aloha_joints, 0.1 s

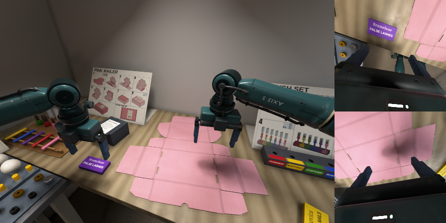R joints 94 22 -84 85 -87 97 -117, 497 -73 914, 0 0 -100, 0 -100 0, 110. L joints 92 74 -82 119 95 -98 45, 378 324 902, 0 0 -100, 0 -100 0, 110. Torso joints 285. Base. Head 11 30. Camera 120 17 1237, 85 16 -50, 19 -98 0
[1.608, 1.293, -1.437, 2.078, 1.663, -1.713, 0.793, 1.00, 1.644, 0.391, -1.475, 1.483, -1.513, 1.702, -2.043, 1.00, 0.285, 0.000, 0.000, 0.000, 0.191, 0.524]

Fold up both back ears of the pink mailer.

[1.610, 1.296, -1.435, 2.084, 1.664, -1.715, 0.796, 1.00, 1.646, 0.396, -1.473, 1.493, -1.513, 1.701, -2.037, 1.00, 0.285, 0.013, -0.002, 0.027, 0.191, 0.524]
